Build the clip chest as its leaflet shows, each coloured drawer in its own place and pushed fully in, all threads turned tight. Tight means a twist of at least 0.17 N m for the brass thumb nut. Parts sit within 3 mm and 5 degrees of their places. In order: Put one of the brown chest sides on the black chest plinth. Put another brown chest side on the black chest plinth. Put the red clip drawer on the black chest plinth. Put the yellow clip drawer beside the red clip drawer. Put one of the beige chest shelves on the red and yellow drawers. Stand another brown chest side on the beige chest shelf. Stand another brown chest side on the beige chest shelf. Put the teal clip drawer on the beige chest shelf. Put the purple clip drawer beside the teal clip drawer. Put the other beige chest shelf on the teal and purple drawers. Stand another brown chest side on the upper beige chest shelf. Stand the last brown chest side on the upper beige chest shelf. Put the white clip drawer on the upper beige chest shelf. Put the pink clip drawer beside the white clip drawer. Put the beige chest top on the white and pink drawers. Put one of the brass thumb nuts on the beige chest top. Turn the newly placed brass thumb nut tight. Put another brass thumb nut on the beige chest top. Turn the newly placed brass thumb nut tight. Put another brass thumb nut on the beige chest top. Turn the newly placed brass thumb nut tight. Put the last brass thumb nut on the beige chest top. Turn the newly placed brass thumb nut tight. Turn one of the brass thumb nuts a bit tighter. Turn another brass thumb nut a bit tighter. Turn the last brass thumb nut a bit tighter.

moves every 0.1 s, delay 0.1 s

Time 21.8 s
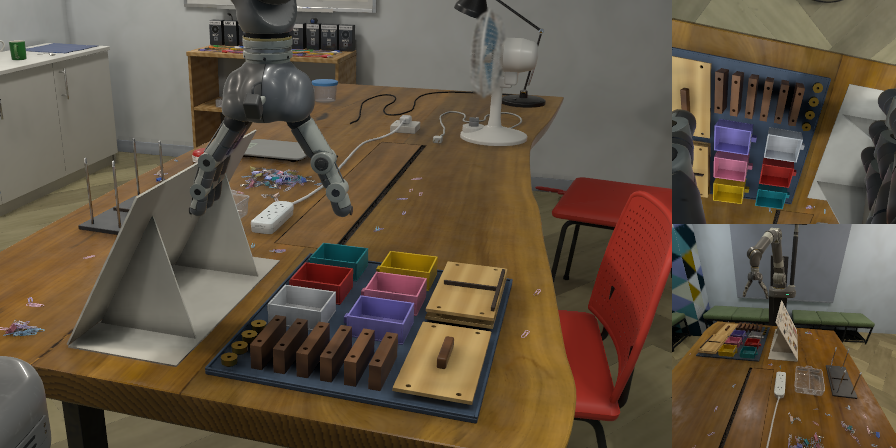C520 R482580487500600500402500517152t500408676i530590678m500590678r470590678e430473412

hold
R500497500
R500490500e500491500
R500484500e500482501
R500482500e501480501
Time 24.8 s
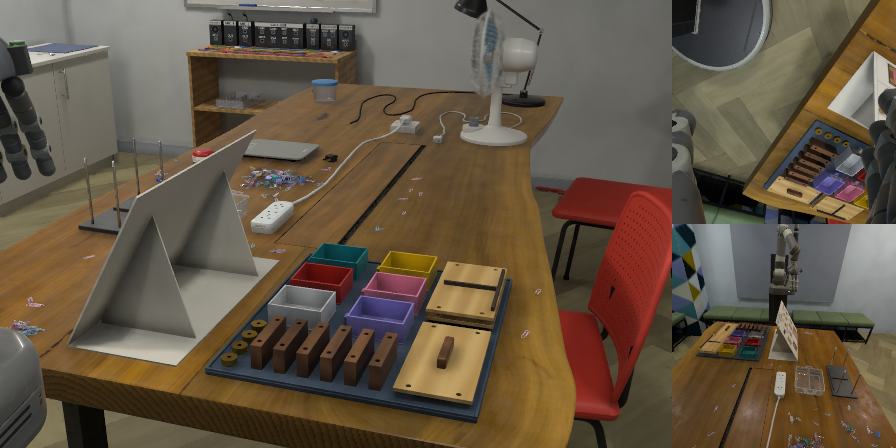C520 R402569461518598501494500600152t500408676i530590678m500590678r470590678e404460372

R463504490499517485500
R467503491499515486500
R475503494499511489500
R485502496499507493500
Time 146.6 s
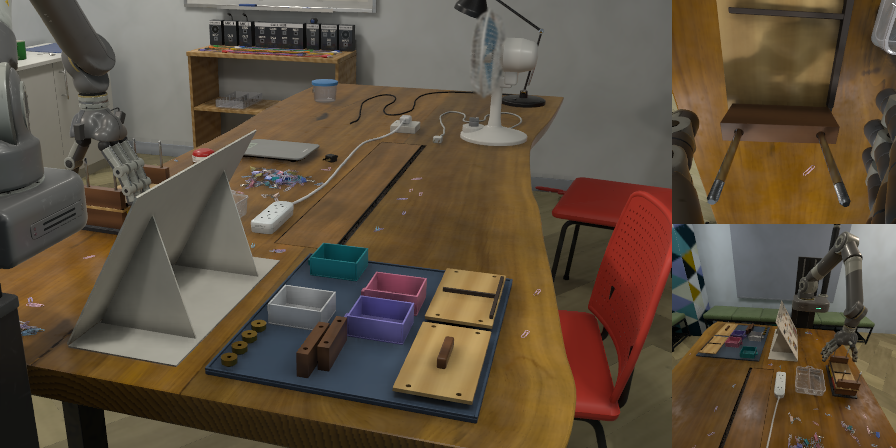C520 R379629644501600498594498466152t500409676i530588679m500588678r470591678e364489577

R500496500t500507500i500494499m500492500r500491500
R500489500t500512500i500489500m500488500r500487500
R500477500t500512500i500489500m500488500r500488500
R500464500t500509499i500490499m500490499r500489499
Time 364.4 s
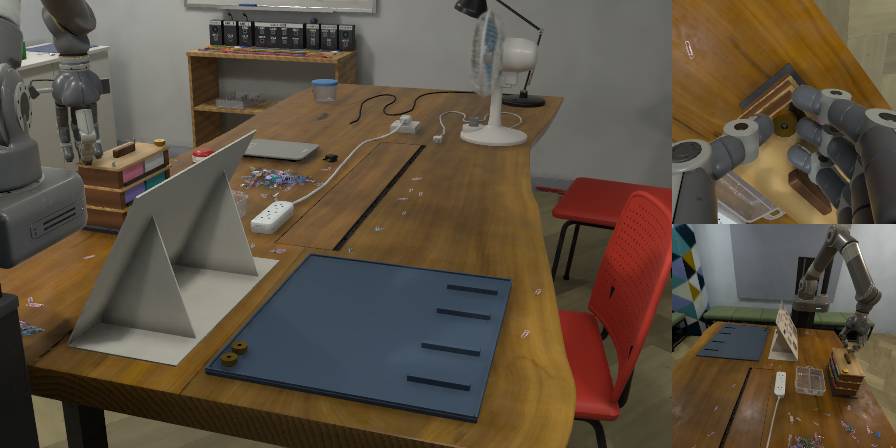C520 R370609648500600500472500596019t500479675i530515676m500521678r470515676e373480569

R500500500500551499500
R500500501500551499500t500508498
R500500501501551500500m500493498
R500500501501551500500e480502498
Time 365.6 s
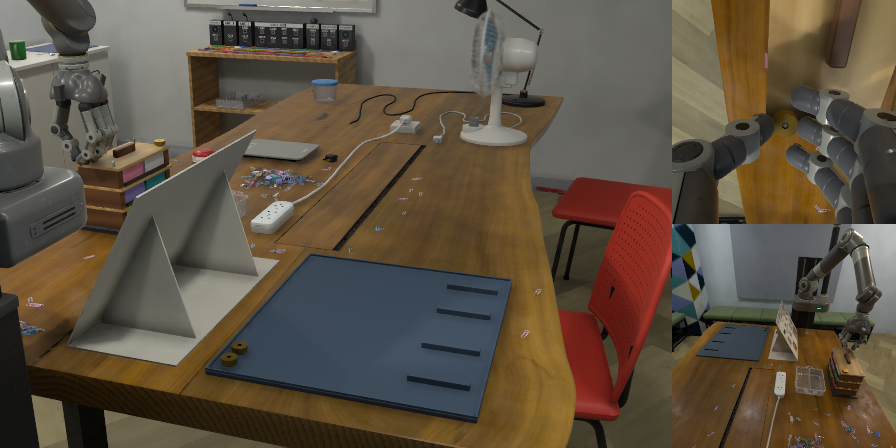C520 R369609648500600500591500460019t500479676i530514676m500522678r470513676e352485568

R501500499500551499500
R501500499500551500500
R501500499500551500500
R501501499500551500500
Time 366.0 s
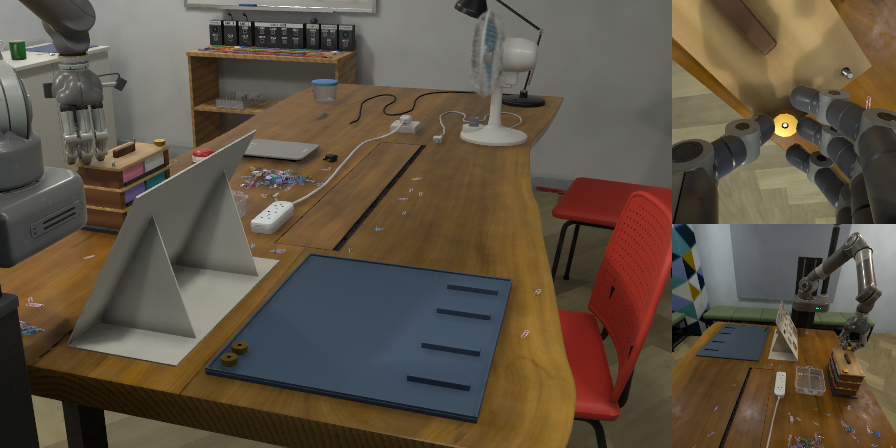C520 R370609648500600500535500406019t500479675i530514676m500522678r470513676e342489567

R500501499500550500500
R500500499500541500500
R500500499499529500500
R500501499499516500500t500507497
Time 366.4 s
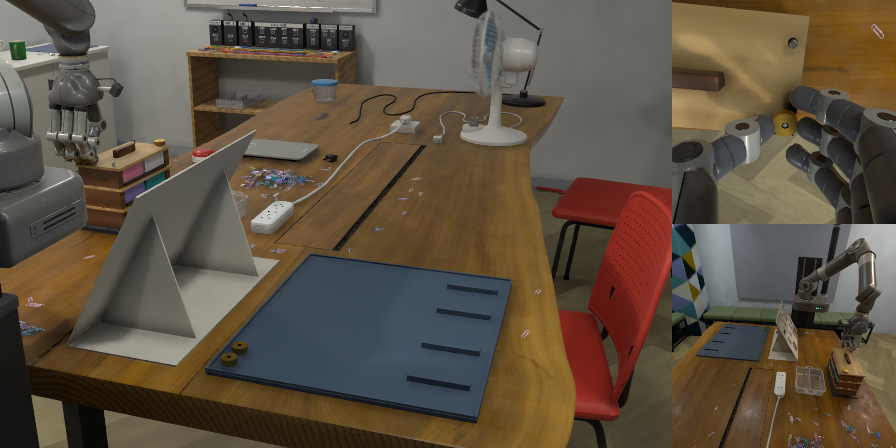C520 R370609648500600501459500409019t500479675i530514676m500522678r470513676e332496567

hold
R500500499t500507498
hold
R500500499500499500500t500506498m500493498
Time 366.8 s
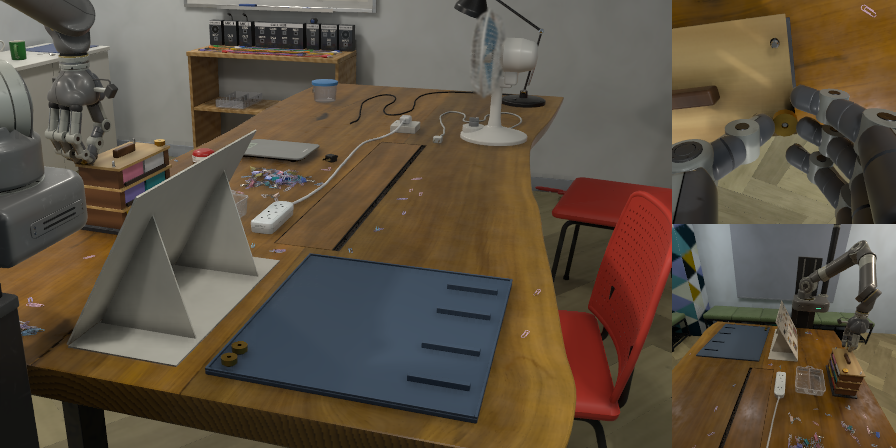C520 R370609648500600500451500413019t500479675i530514676m500522678r470513676e331497567

R500500499500495500500t500502499m500498499
R500499499500489500500t500499500i500501500m500501500r500501500
R500499499500478500500t500498500i500503500m500502500r500503500
R500499499500467500500t500497500i500504500m500504500r500504500
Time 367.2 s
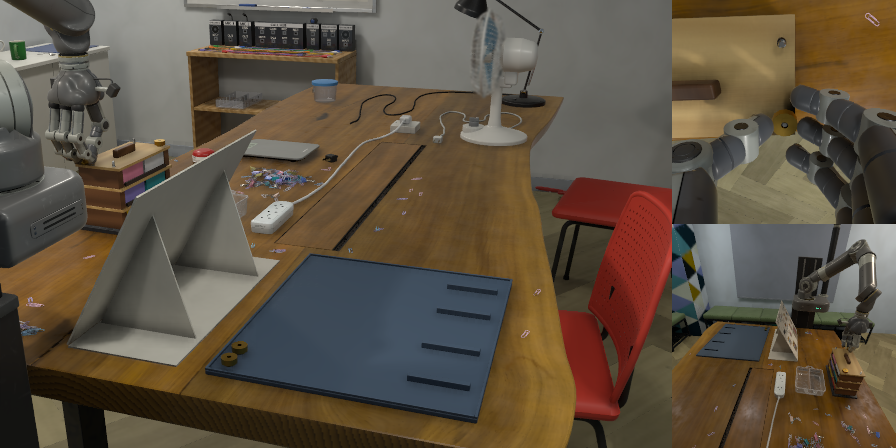C520 R370609648500600500463500407021t500478676i530514676m500522678r470514676e332496567

R500499500500458500500t500496500i500505500m500505500r500505500
R500500500500452500500t500495500i500508501m500502500r500508501
R500500500500450500500t500497500i500507501r500508501
R501499500500449500500t500498500i500506501r500506501
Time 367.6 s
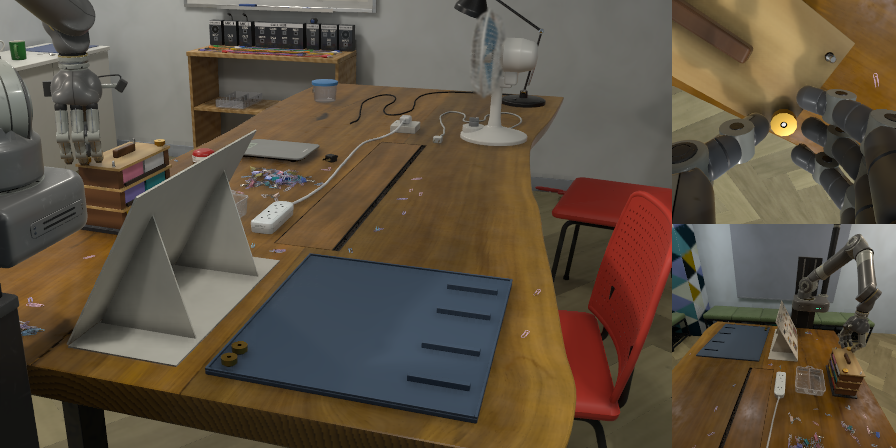C520 R370609647500600500537500407029t500473676i530522677m500526678r470522677e343489567

R500499500500449500500r500504501
R500499500500450500500i500502501
R500500500500456500500
R500500500500464500500
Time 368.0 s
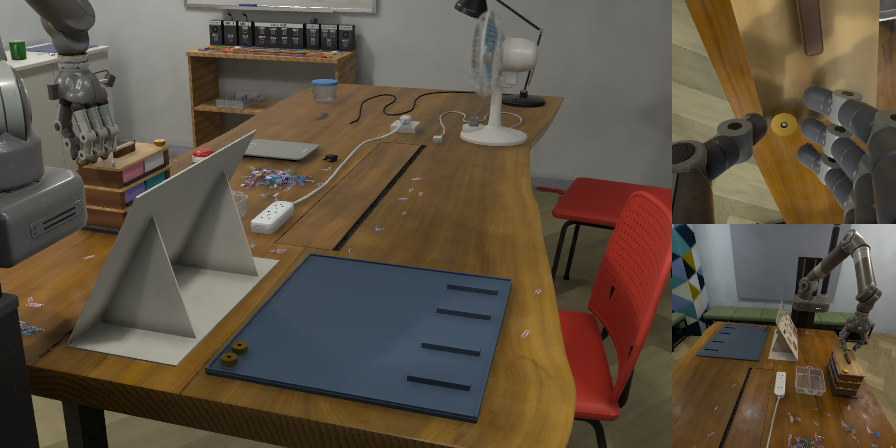C520 R370609648500600500591500458030t500473676i530525678m500526678r470525678e352485567

R500501500500473500500
R500501500500481501500
R500501500500490501500
hold
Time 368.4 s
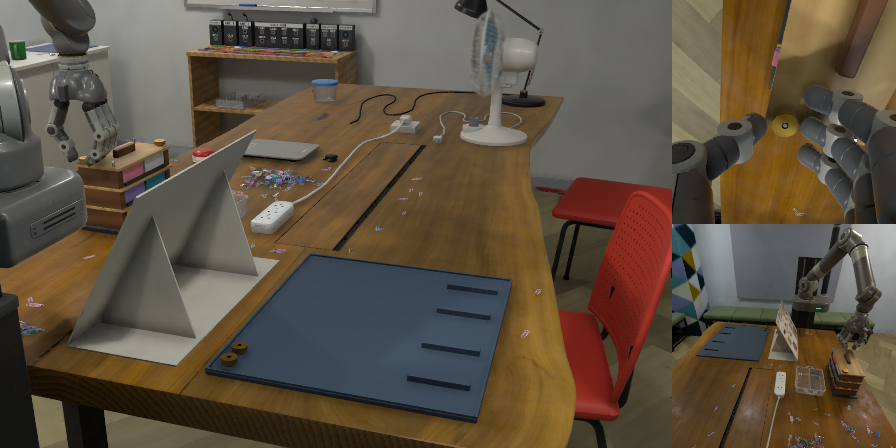C520 R370609648500600500599500487030t500473676i530525678m500526678r470525678e355483568

hold
R500500500500502500500t500504500i500496500m500496500r500496500
R501500500500506500500t500505500i500495500m500495500
R501500500500515500500i500495500m500495500r500495500
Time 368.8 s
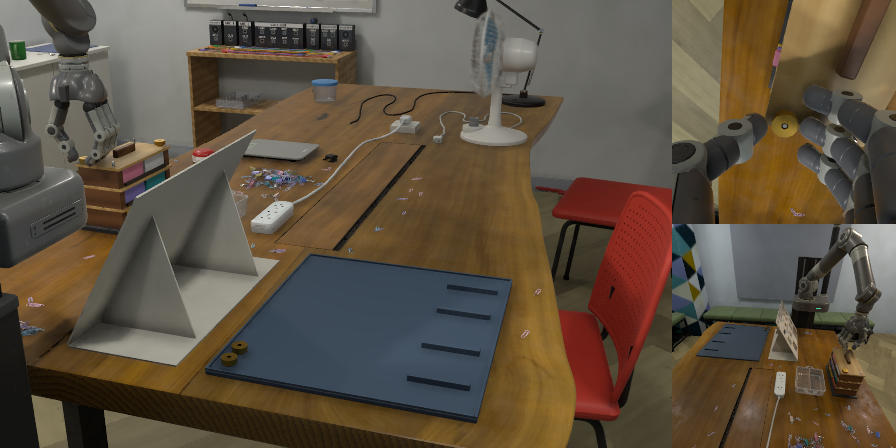C520 R370609648500600500599500483025t500475676i530523678m500523678r470523678e355484568

R500500500500524500500t500505500i500495500m500495500r500495500
R499500500500534500500t500501500i500499500m500499500r500499500
R500500500500542500500t500504499i500499500m500498499
R500500499500547500500t500506497i500499499m500496498r500499499e477510499
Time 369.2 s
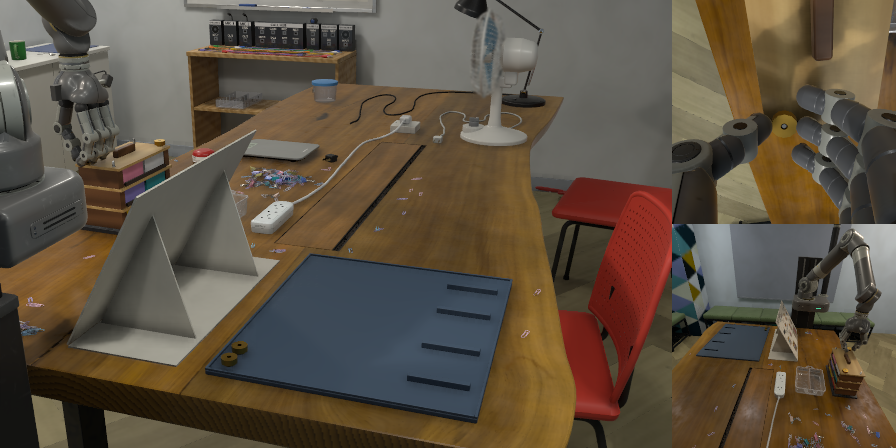C520 R370609648500600500584500445022t500477676i530519678m500522679r470520678e351485568

R500500500500549500500t500507497i500498499m500495498
R500500500500549499500t500507498i500497499m500495499r500497499
R501500500500549500500m500494499
R500500500500549500500
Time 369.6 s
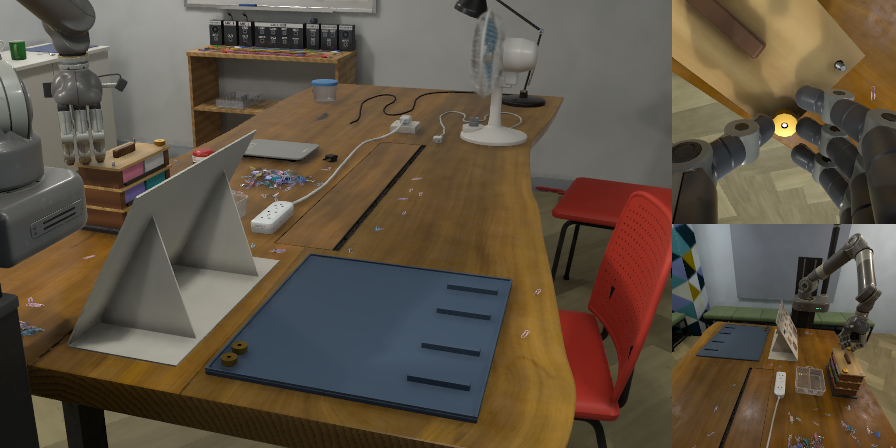C520 R370609648500600500524500403018t500480675i530518677m500521678r470518677e341490567

R500501499499548500500m500493498
R500501499499540500500i500499500r500499500
R501501499500529500500t500503499i500501500m500495498r500500501
R501502499500516500500
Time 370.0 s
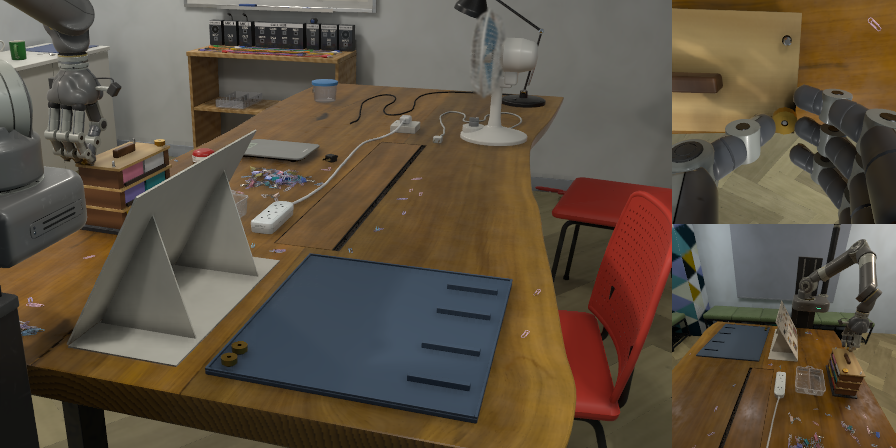C520 R369609648500600500455500411016t500480675i530516677m500520678r470517677e331497567

hold
hold
R501501499
R500500500500500500500
hold
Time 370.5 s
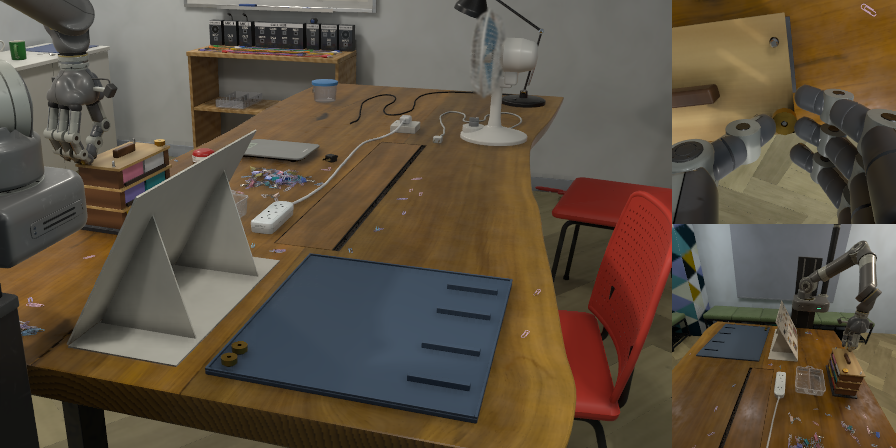C520 R369609648500600500451500413016t500480675i530517677m500520678r470518678e331497567

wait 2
Ri500499500m500496499
Rt500501500m500498500
R501501499t500499500i500501500m500501500
Rt500498500i500503500m500502500r500502500
Rt500496500i500504500m500503500r500504500
Rt500496500i500505500m500505500r500505500
Rt500494500i500505500m500505500r500507500
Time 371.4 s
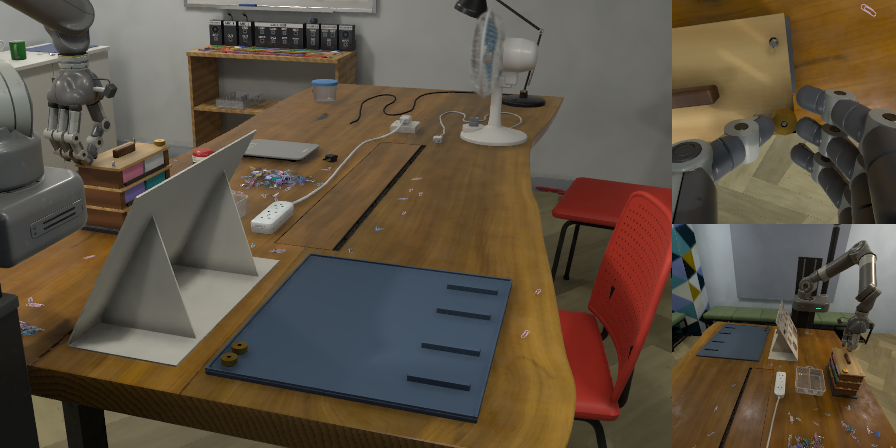C520 R370609648500600500451500413021t500478675i530520677m500522678r470520678e331497567

Rt500494501i500505501m500503500
Rt500496501
hold
hold
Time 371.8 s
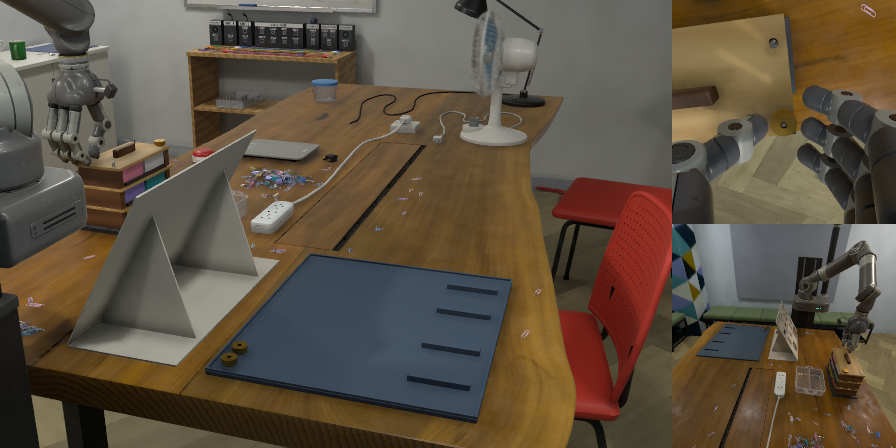C520 R370609648500600500451500413030t500472676i530525678m500526678r470526678e331497567

Ri500501500
R500499500
R501494500500499500500
R502487500
R511477498500495500500
R523470496500489500500
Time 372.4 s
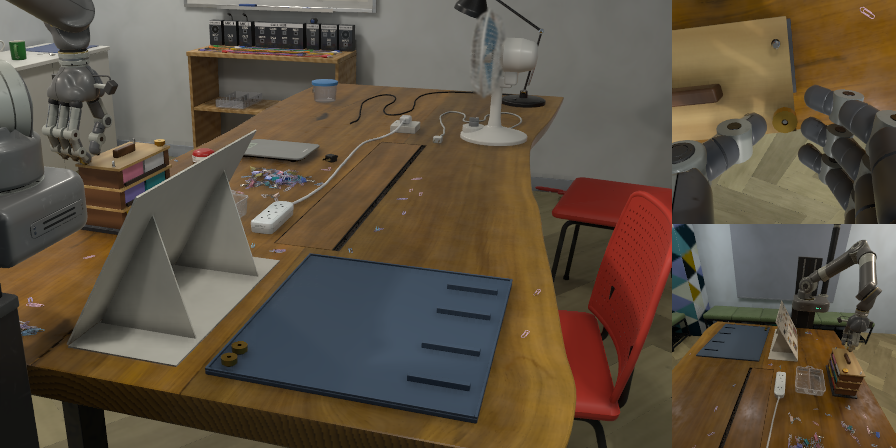C520 R370605648500600500452500412030t500472676i530526678m500526678r470526678e333494565

R537472493499483500500
R547478490499478500500
R550482486500476500500
R549483482500475500500
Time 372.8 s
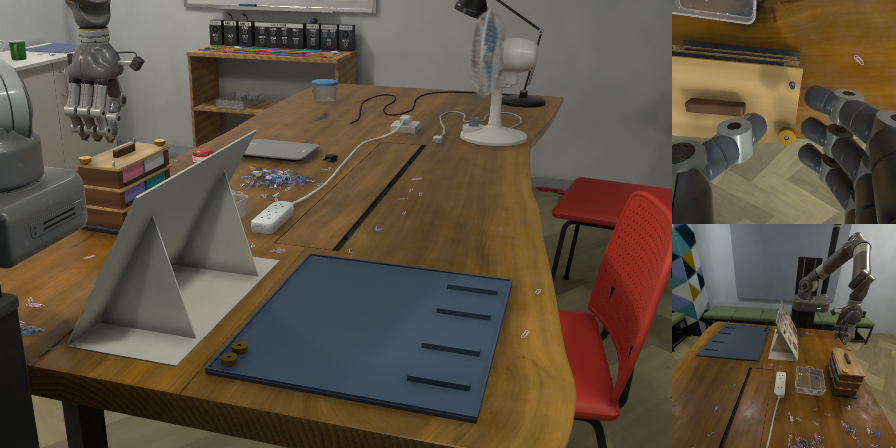C520 R388593644500600500479500402030t500472676i530526678m500526678r470526678e346484563

R548482479500475500500
R546483477499475500500
R544483473499475499500
R542483469500475499500
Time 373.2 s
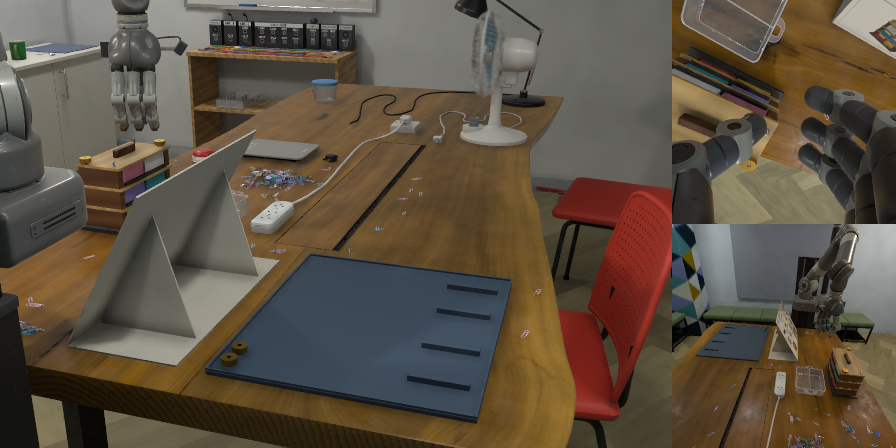C520 R409586634500600500518500402030t500472676i530526678m500526678r470526678e361475558

R540484466500475500500
R539485464499476500500
R536485462499476500500
R533485460500477500500
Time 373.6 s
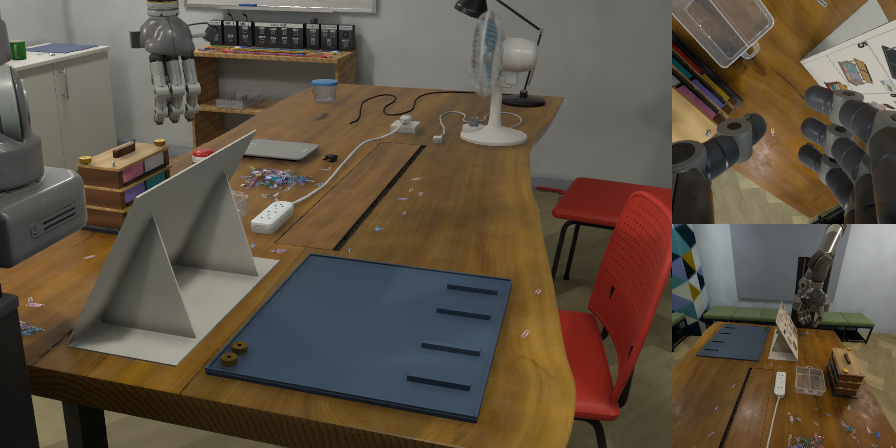C520 R426579619500600500554500416030t500472676i530526678m500526678r470526678e374467546

R531486457500477499500
R530487455499477499500
R527490454499478500500
R525493452499479500500
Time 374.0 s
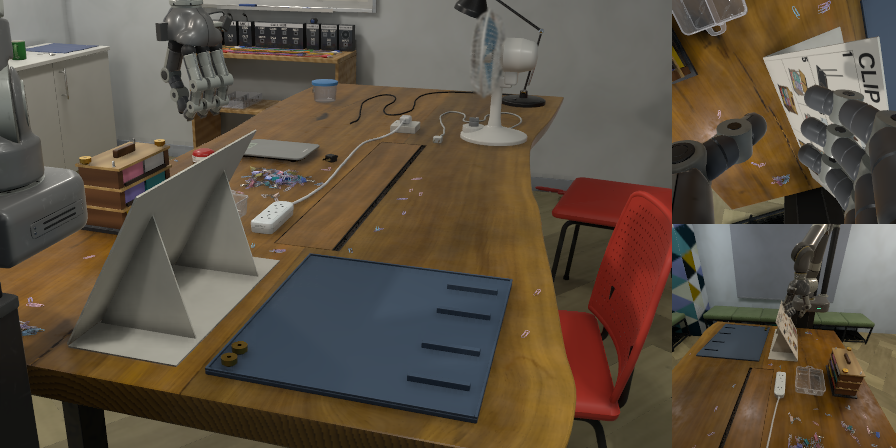C520 R439573602500600501577501437030t500472676i530526678m500526678r470526678e381462533

R524496451499479500500
R522499450499480500500
R520501449499480499500
R518502448499480499500
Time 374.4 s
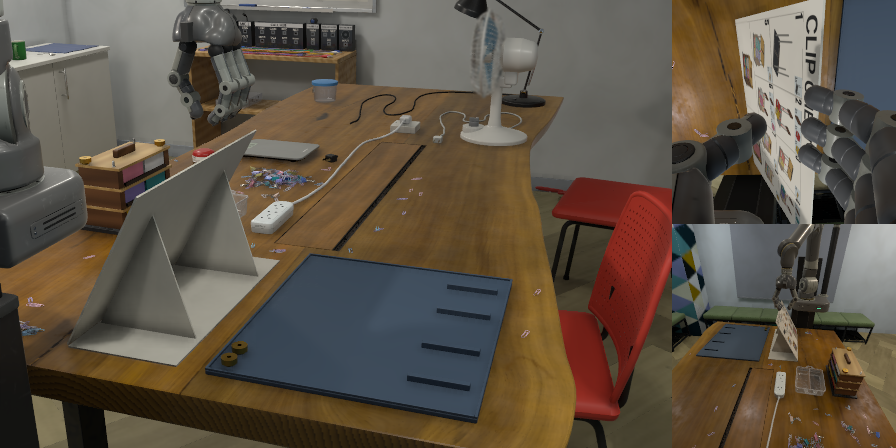C520 R450572577500600501595500469030t500472676i530526678m500526678r470526678e390459510

R517502447499481500500
R516503448499482500500e502503466
R514506448499483500500e493502477
R512510448498483500500e489501487
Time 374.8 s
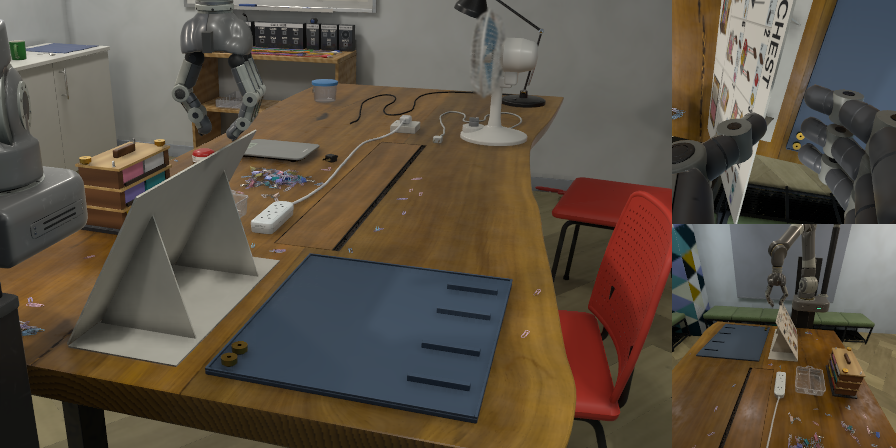C520 R458573554500600502600500498030t500472676i530526678m500526678r470526678e391460493

R511515449498484500500e488500498
R511520451499485500500e489498508
R509526454499486500500e495497517
R507531457499487500500e503497523
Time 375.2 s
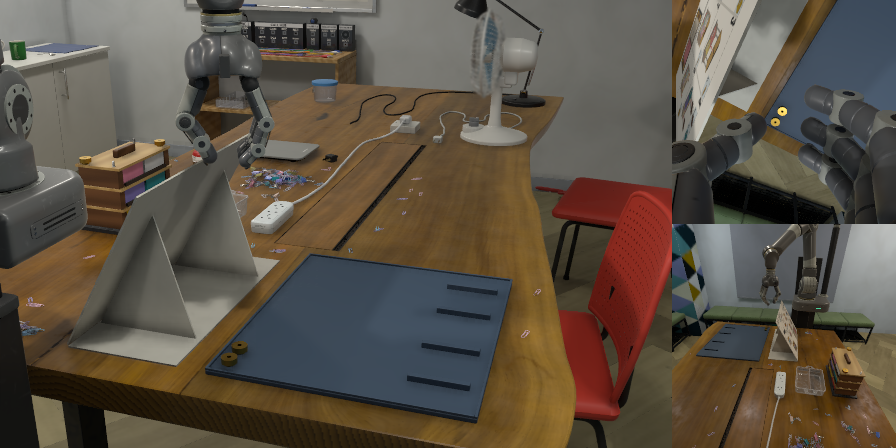C520 R462579534500600501598500520030t500472676i530526678m500526678r470526678e387460493

R506532462499489499500e509497529
R505529466499490499500e512498539
R504528471499491499500e517501552
R504530480500494499500e524506555
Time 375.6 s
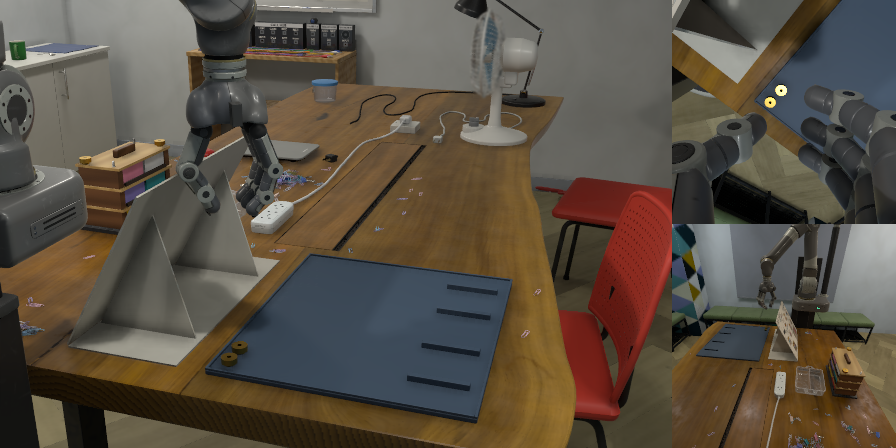C520 R465594515499600500592500538030t500472676i530526678m500526678r470526678e393459513

R504532488500497499500e529511547
R502535491500498500500
R501541495
R500547499500499499500
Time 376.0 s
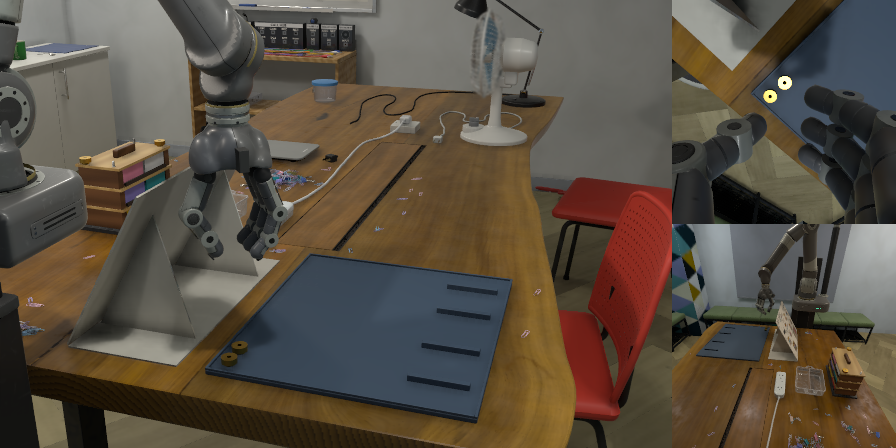C520 R466609510499600500590501543030t500472676i530526678m500526678r470526678e409466532

R500548500
R499546501
R499535501
R500521502
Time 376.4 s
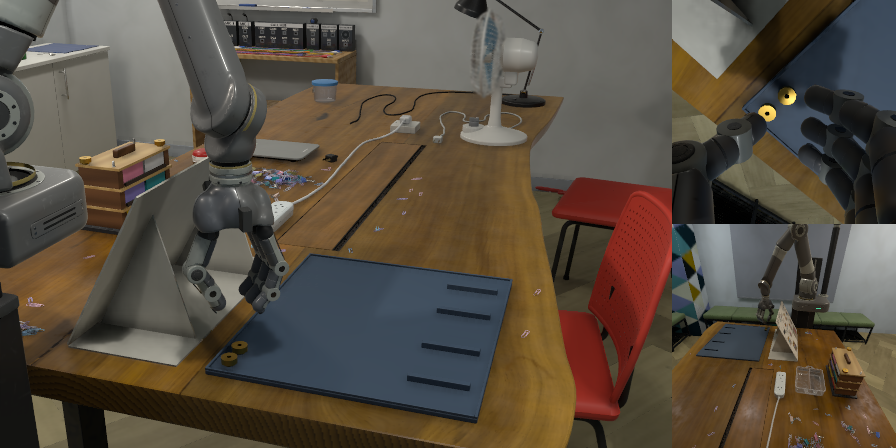C520 R466630509499600500590501543030t500472676i530526678m500526678r470526678e428475535

R500509502
hold
hold
hold
